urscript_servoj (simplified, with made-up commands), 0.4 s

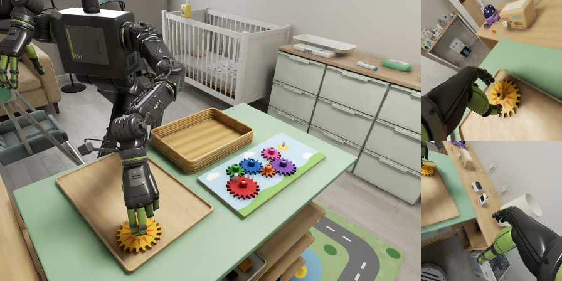R joints 106 19 -78 112 -107 102 -91, 426 -13 284, 0 0 -100, 100 0 0, 96, tips 15 -12 123, 21 106 124, 4 106 125, -13 107 122, -28 104 102. L joints 78 39 -80 46 57 -57 45, 687 423 67, 0 -1 -100, -86 -51 0, 59, tips 15 -10 124, 24 -83 126, 6 -84 125, -10 -40 66, -22 -39 59. Torso joints 356. Camera 1101 660 605, -82 -13 -55, -18 98 5
right: servoj([1.8543, 0.3316, -1.3614, 1.9598, -1.8654, 1.7823, -1.5853])
right: rq_move(0)
right: set_thumb([0.015, -0.012, 0.123])
right: set_index([0.021, 0.106, 0.124])
right: set_middle([0.004, 0.106, 0.125])
right: set_ring([-0.013, 0.107, 0.122])
right: set_little([-0.028, 0.104, 0.102])
left: servoj([1.3695, 0.6838, -1.3996, 0.7942, 1.0020, -0.9867, 0.7898])
left: rq_move(99)
left: set_thumb([0.015, -0.010, 0.124])
left: set_index([0.024, -0.083, 0.126])
left: set_middle([0.006, -0.084, 0.125])
left: set_ring([-0.010, -0.040, 0.066])
left: set_little([-0.022, -0.039, 0.059])
set_torso([0.356])

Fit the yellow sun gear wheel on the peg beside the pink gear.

right: servoj([1.8538, 0.3325, -1.3614, 1.9599, -1.8653, 1.7816, -1.5861])
left: servoj([1.3523, 0.6759, -1.3981, 0.7815, 0.9937, -0.9653, 0.7952])
left: set_index([0.023, -0.083, 0.125])
left: set_middle([0.006, -0.084, 0.126])
left: set_little([-0.021, -0.039, 0.058])
